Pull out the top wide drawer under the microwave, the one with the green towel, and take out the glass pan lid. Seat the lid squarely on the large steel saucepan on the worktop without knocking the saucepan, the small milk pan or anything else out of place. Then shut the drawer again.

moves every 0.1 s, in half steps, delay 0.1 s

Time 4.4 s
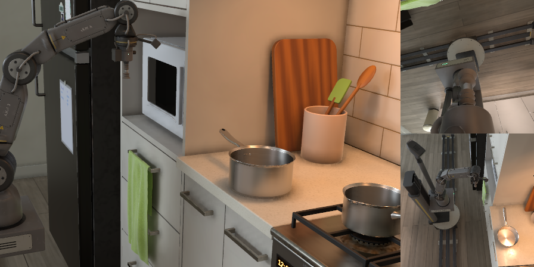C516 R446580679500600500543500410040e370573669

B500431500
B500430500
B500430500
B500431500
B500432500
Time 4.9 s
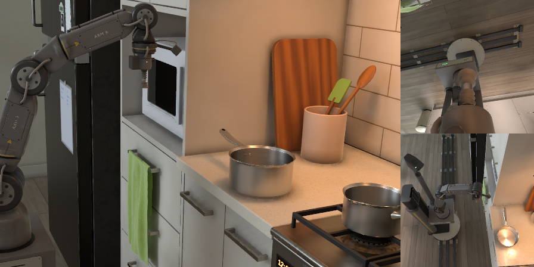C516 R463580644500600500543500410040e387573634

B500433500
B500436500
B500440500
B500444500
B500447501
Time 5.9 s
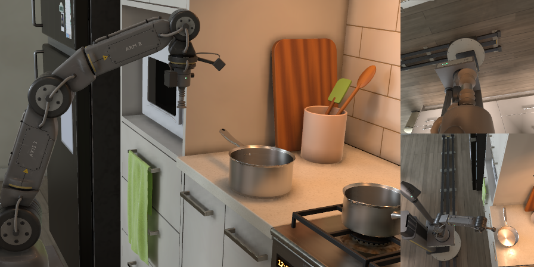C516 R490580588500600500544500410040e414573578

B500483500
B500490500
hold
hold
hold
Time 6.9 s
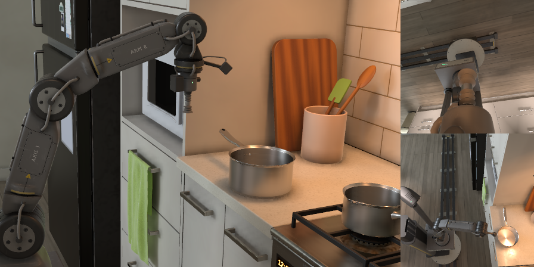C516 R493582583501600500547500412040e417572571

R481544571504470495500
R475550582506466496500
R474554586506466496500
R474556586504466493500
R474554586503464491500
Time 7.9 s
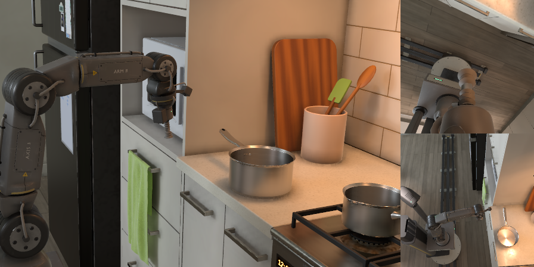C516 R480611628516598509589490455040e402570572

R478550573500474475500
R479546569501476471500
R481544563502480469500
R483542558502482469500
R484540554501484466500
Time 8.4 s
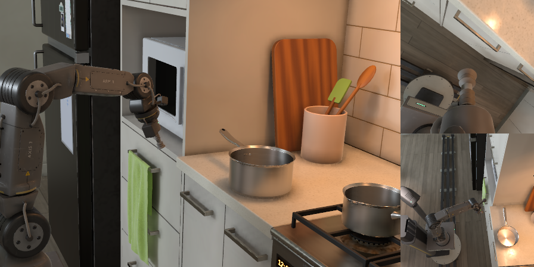C516 R474625648539591515591465477040e400570573

R486536550501486466500
R485534546501488465500
R486532542499488464500
R486532542499488464500
R488534542501490465500
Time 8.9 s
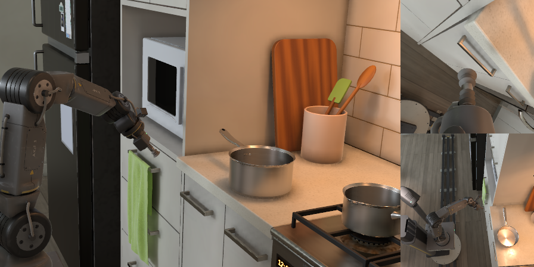C516 R470635661564574521577437488040e401570576

R488532542501490465500
R487532544499490464500
R488532542499490464500
R488532542499488464500
R488530542501488465500
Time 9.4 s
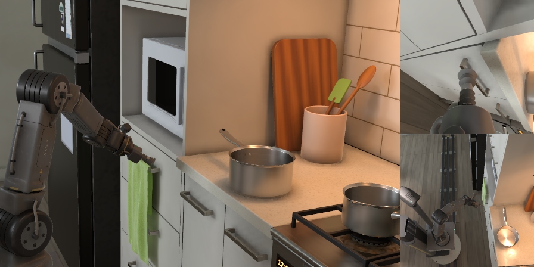C516 R467644673583549528552415495040e407573586

R487532544501488465500
R486532542500490462500
R486532542500490462500
R489532545501488465500
R503534549501488466500
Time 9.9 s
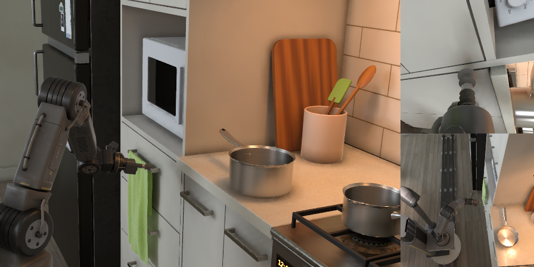C516 R463653685591518537520402499040e414581604

R522534554500490468460
R548528552499494478500
R567520545499498489500
R561512531501498496500
R546506520
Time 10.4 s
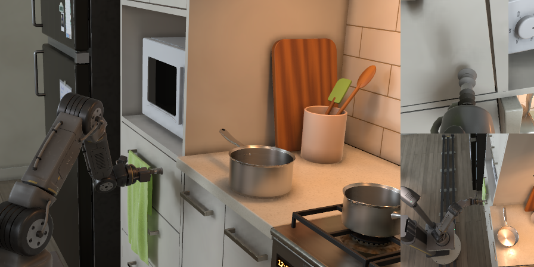C516 R474661699590500543500400500000e422594620

R532500513
R520500509
R511500504
hold
hold
R491500495
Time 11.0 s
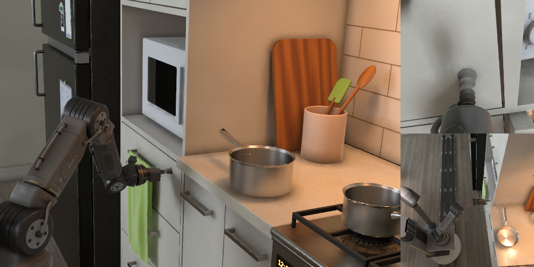C516 R480661702590500544500400500000e425597621

R477500488
R456500479
R439500469
R422500463
R416500460
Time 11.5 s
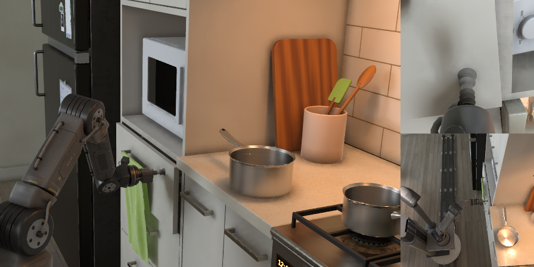C516 R470661697590500543500400500000e420593619

R415500459
R413500458
R411500458
R410500460
R410500460
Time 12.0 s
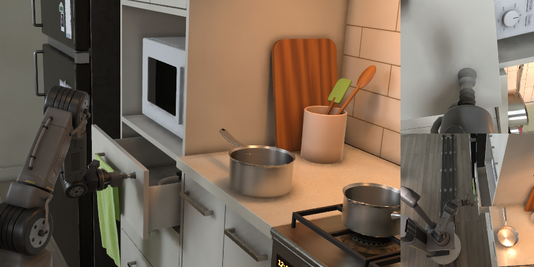C516 R449661686590500543500400500000e413588616

R410500460
R410500460
R410500460
R410500460
R410500460e473502506
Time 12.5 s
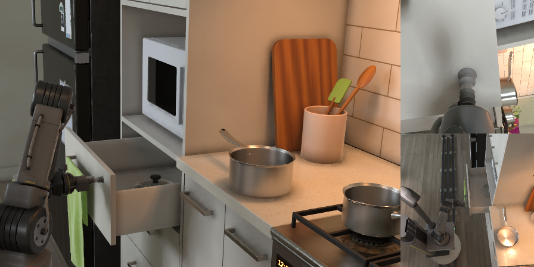C516 R424661674590500543500400500000e403586615

R410500460e468502506
R414500461e448498499
R423500466e435496491
R434500472e439496488
R452500480e453496489
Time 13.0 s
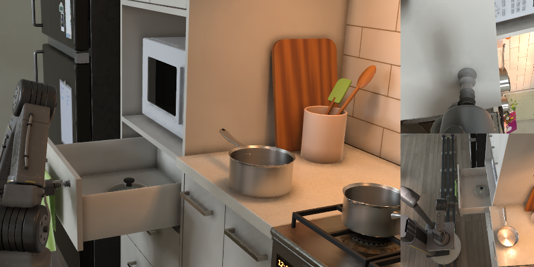C516 R401661663590500543500400500000e391585615

R466500487
R483500494
R492500499
hold
hold
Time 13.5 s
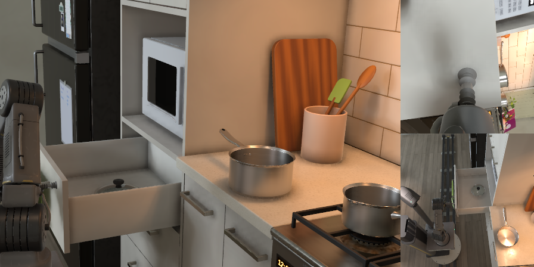C516 R394661660590500543500400500000e385585614

hold
hold
hold
hold
hold
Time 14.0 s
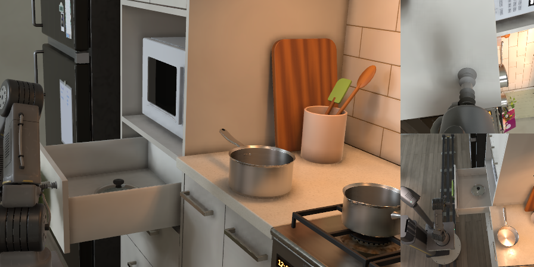C516 R394661660590500543500400500000e385585614

hold
hold
hold
hold
hold
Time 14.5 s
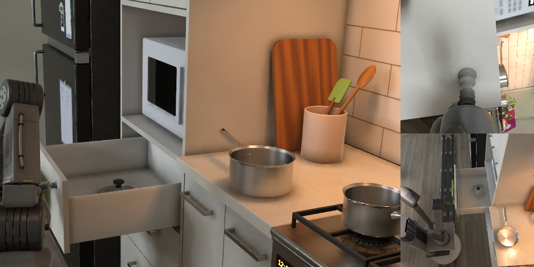C516 R394661660590500543500400500000e385585614

hold
hold
hold
hold
hold
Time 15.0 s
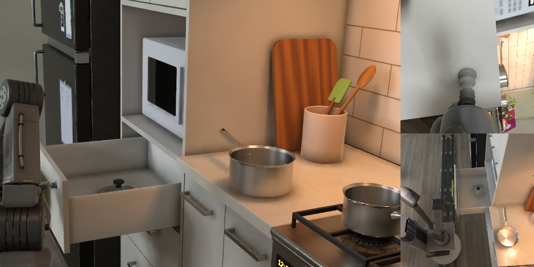C516 R394661660590500543500400500000e385585614

hold
hold
hold
hold
hold
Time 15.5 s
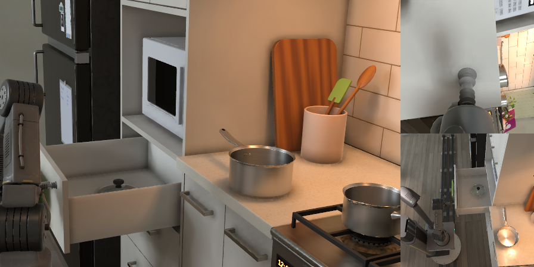C516 R394661660590500543500400500000e385585614

hold
hold
hold
R497500501500500500530
hold
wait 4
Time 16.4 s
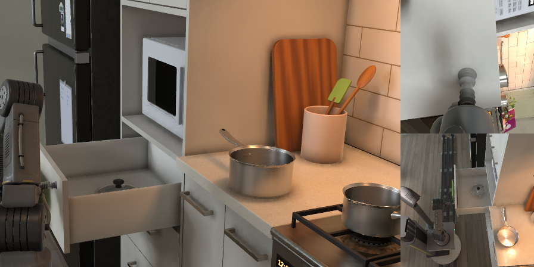C516 R394661660590500543500400500000e385585614

hold
hold
hold
hold
R494498498
R480492491e484494486
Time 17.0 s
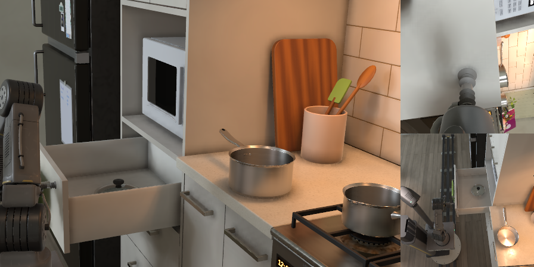C516 R394661660590500544500400500040e385585614

R470482488500500506500e479484468
R474464496500500519500e499466445
R484448505499500529500
R494440513499500534500
R498440518499500535500
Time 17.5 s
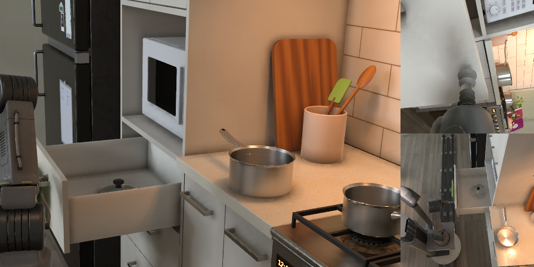C516 R388653659589512544513401500040e384578602

R502442520498500537500
R503444522498500537500
R508450528500500538500
R513462536500502538500
R523478544501506536500
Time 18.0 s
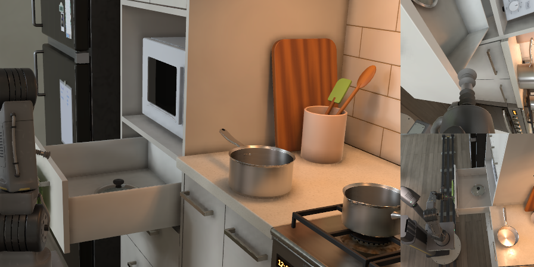C516 R389637665580542543547412501040e390571581

R530494554501508536500
R537510561501510536500
R541518566501512534500
R542520569501512534500
R542522569501510536500
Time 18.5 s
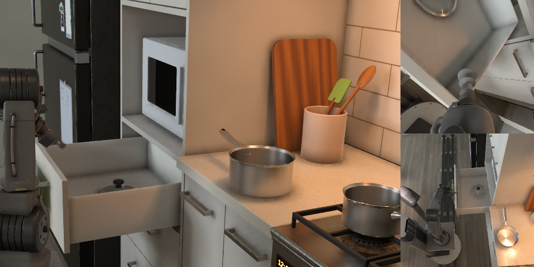C516 R397637681564567537574433494040e393572586

R542522569501512536500
R544522570501512534500
R544522570501512534500
R542522569501512536500
R542522569501512536500
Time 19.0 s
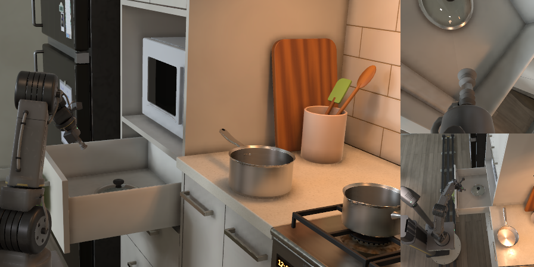C516 R410643700542585531591461484040e400577601

R544528570501512534500
R544544570502510532500
R539560568501510530500
R531576559501508523500
R524590548501504515500
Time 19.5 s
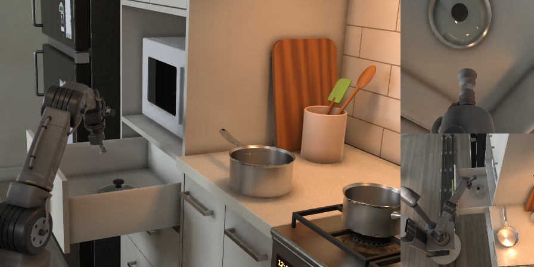C516 R422653720516595528596492473040e412591620

R516592535501502509500
R509586524
R504564514502500501500
R502540507
R501518503
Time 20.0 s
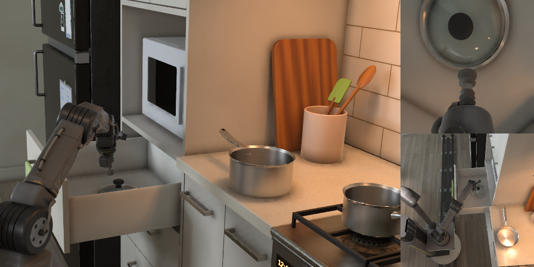C516 R426676729509596528596500471040e418605631

hold
hold
R502514507500500500460
R505530516
R505544523
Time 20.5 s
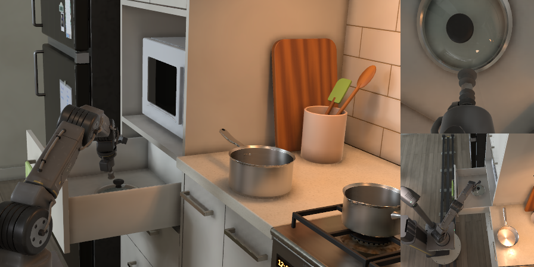C516 R426680730509596528596500471040e418607632

R505552523
R504548518
R504538512
R502526507
R502518507
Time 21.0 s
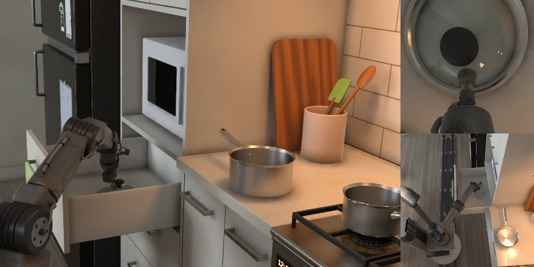C516 R428692735508596528596500471000e418617638

hold
R500504500
hold
hold
R498490499
R495474496
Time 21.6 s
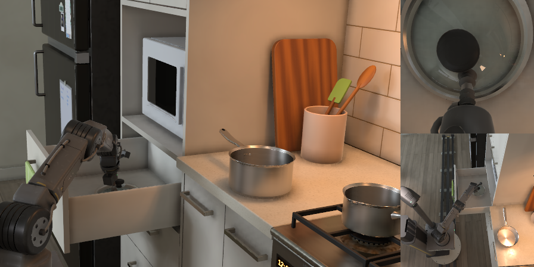C516 R428694736509596528596500471000e418618639

R491454497502502501500
R487442494504506499500
R480430491505512497500
R472418489505518497500
R473408485507522498500
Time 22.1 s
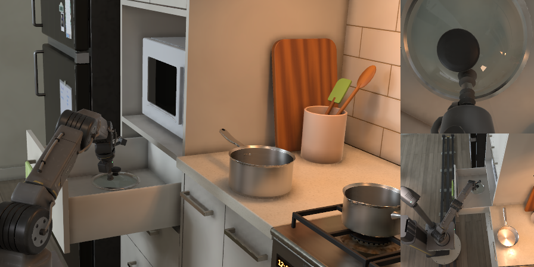C516 R424679734511595530593500464000e415610636

R480400477507524498500
R492398468505526497500
R501404465501524498500
R509418467501522498500
R511434472500518500500
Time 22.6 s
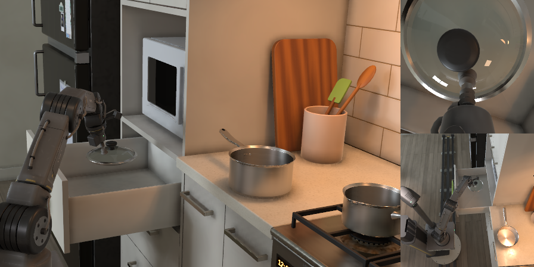C516 R421653726520593530583500444000e408595626

R509452480500512500500
R506468487500508500500
R503484492
hold
R500498500501500498500
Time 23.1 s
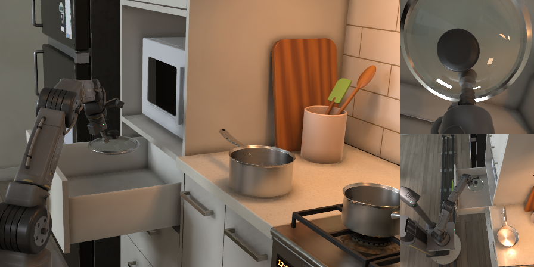C516 R423643722522593528577500436000e407591621

hold
R501498498
R506492489500502500500
R510484476
R520476460502504501500
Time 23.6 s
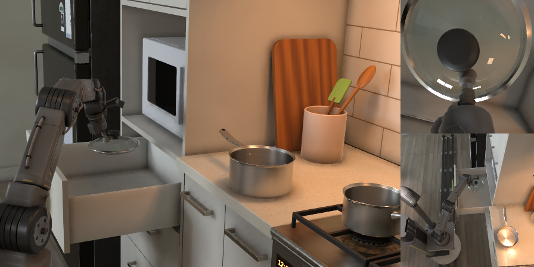C516 R424642719523593527577500436000e407589619

R526470446500508500500
R533460431501508498500
R538454422501510498500
R543450415500510500500
R543452415500510500500
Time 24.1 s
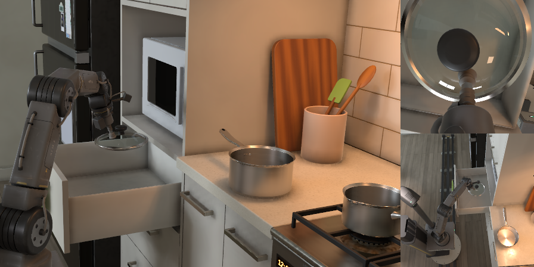C516 R432633702525593527572500430000e407580605

R544450413500512500500
R544450413498510499500
R544452413498510499500
R544450413500512500500
R545450414500512500500
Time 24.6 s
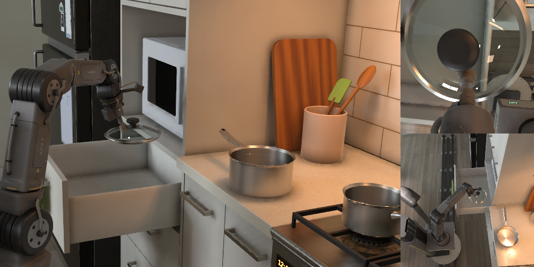C516 R444619678528593524564500423000e403572585

R543450415500510500500
R545452416498510499500
R547452416499510497500
R555456417501510498500
R561460419500512500500
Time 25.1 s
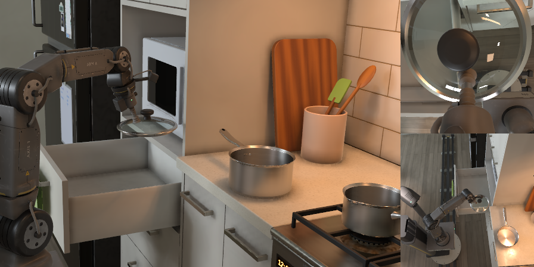C516 R457606654530593521556500417000e397570571

R569466426500512500500
R574472430500512500500
R580478436498514499500
R587482442498514499500
R593488449500512500500
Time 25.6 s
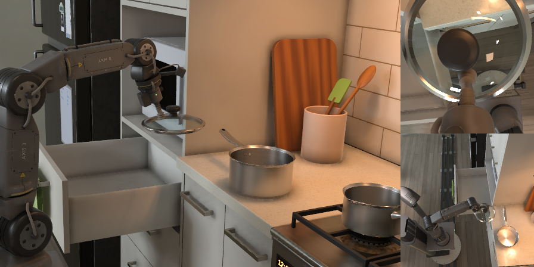C516 R478598634532593516546500411000e397569568

R596494452500512500500
R599500457501514498500
R597500461501512498500
R599502461500512500500
R599504461500512500500
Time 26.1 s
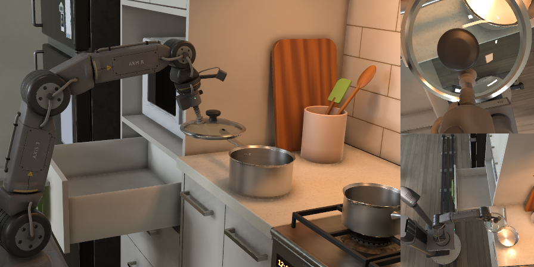C516 R505598621533594513535500406000e410571577

R597508463501508498500
R590510464501506498500
R578510467
R563510475
R544508483
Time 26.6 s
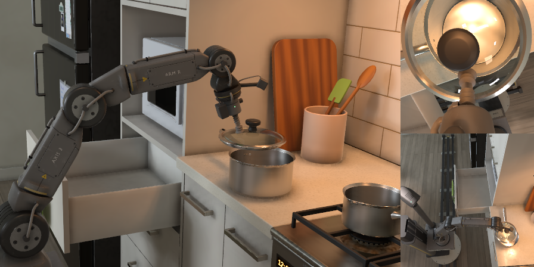C516 R530601611533594511529501404000e431580584

R529506489
R515502494
hold
hold
hold
R499510502497500501500
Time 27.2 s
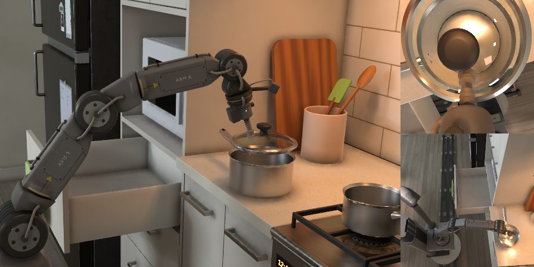C516 R535602609533594511529501404000e438584584

R498522506497500503500
R498524506
R497518501498500499500
R498516499
R500516500
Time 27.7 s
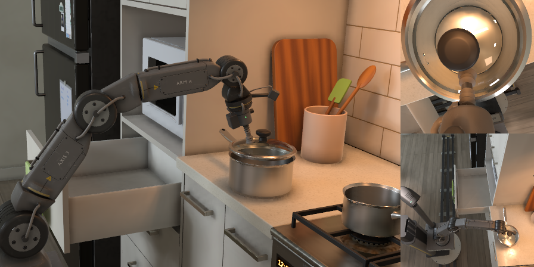C516 R535607610532594509529499404000e438583585

R500514500
R500512500
R500506500
hold
hold
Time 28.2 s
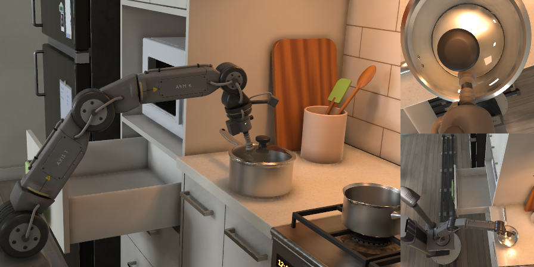C516 R535611610532594509529499404000e436583585

R500502500500500500530
hold
hold
hold
hold
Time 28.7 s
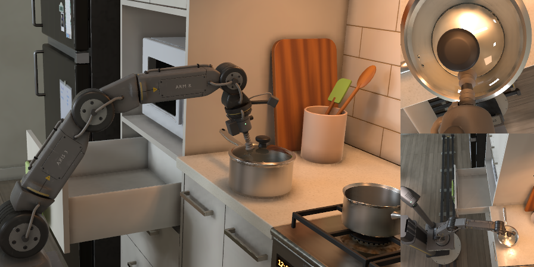C516 R535611610532594509529499404040e436583585

hold
R498498499
R494482498
R486464497
R470448501499496502500
R451436509499492502500
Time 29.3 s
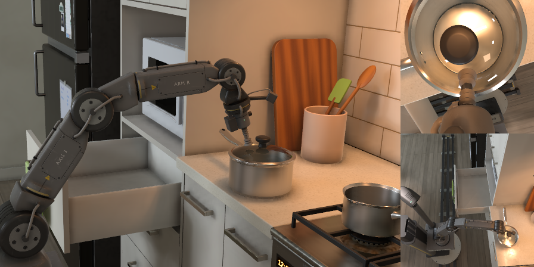C516 R533607610532594509529499404040e436582584

R429452523499484504500
R412476536497476503500
R408492543496472505500
R406496547498470506500
R406500547498470506500
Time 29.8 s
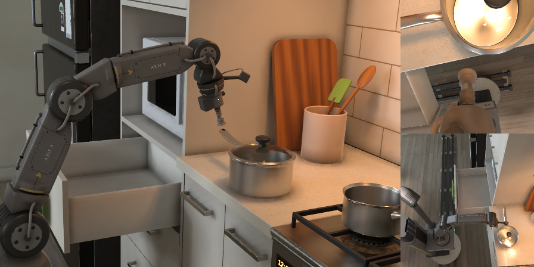C516 R511597619527596513548498412040e418574580

R405500546496470505500
R406500547496472505500
R407502545496472505500
R406504543495470503500
R405508544494470498500
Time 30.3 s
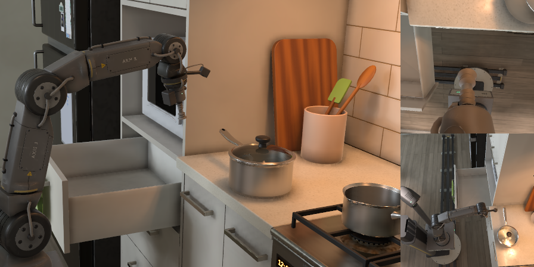C516 R487597631520597516569498427040e407571575

R406510543493472496500
R405514540492472493500
R405518538492472491500
R406520536492472487500
R406526534491472482500
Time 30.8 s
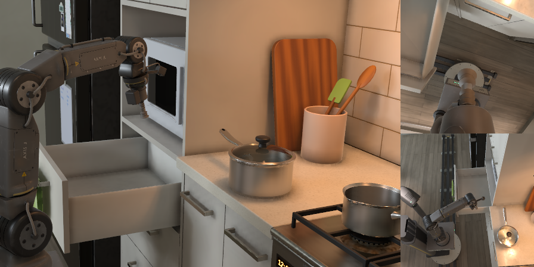C516 R460601642521597515586489450040e396569568

R410530531492472479500
R415532527491474476500
R420532524491476476500
R425532522492478474500
R426534520492478474500
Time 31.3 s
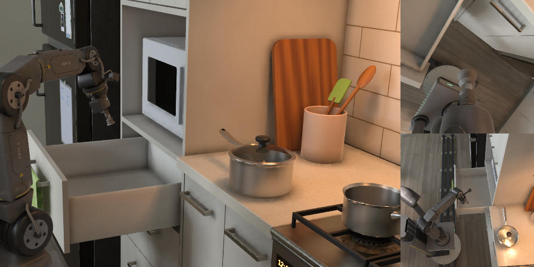C516 R436609651538592514591467475040e389570561

R426536520492478474500
R428536520490478472500
R428534520492478472500
R426534520492478472500
R427536518492480472500
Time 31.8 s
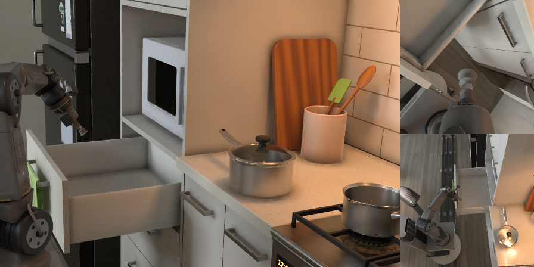C516 R415619656558580517581442497040e387570561

R429538518492480472500
R436540515495480471500
R442542510497482470500
R451546503500486468500
R463548496504490468500
